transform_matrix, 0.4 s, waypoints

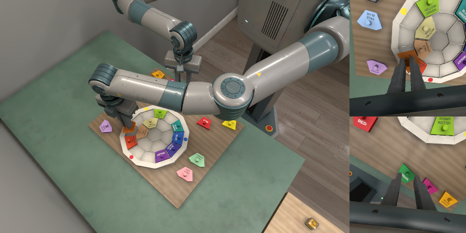R 441 -78 71, 0 1 -100, 59 -81 0, 30. L 725 -64 85, 0 1 -100, -45 89 1, 10. Base. Camera 796 368 808, -28 -41 -87, -80 61 -3
right matrix: 0.808 0.589 0.004 0.441 0.589 -0.808 0.009 -0.078 0.009 -0.004 -1.000 0.071; gripper: 0.030
left matrix: -0.891 -0.454 -0.005 0.725 -0.454 0.891 0.007 -0.064 0.001 0.008 -1.000 0.085; gripper: 0.010
base: 0.000 0.000 0.000

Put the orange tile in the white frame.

right matrix: 0.817 0.576 0.003 0.438 0.576 -0.817 0.006 -0.079 0.005 -0.003 -1.000 0.058
left matrix: -0.921 -0.389 0.001 0.725 -0.389 0.921 -0.001 -0.069 -0.001 -0.002 -1.000 0.062; gripper: 0.000
